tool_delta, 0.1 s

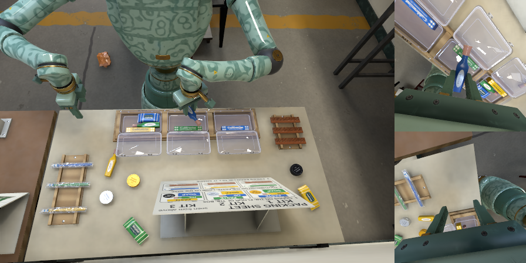R -373 751 461, 0 100 -1, -6 1 100, 60. L 17 756 467, 0 100 0, -83 0 -56, 24. Base. Camera 883, 5 89 45, 100 -6 0

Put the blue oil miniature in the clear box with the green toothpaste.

R500499500500500500500 L501496508500500536490 B500500500
